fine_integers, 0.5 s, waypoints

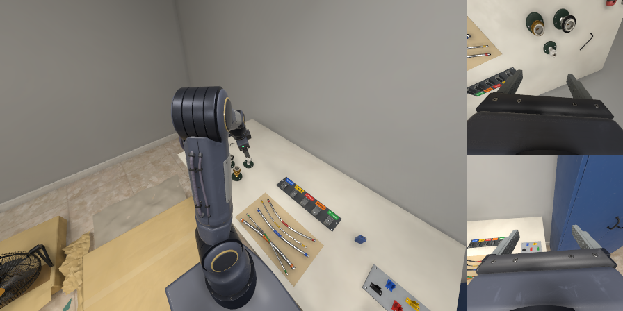R 246 -392 568, 93 -3 -37, 0 -100 8, 110. L 398 515 276, 39 16 -91, 31 91 29, 92. Base. Head 55 45. Camera 17 66 799, 41 58 -71, 82 -58 0
24634,-39164,56755,25415,714,17217,11000,39804,51457,27564,5205,27134,3260,9200,0,0,0,9565,7862

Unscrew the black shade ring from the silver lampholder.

24622,-39118,56763,25416,717,17215,11000,40209,60407,20370,15721,25935,3906,9200,11,3,-7,9553,7859
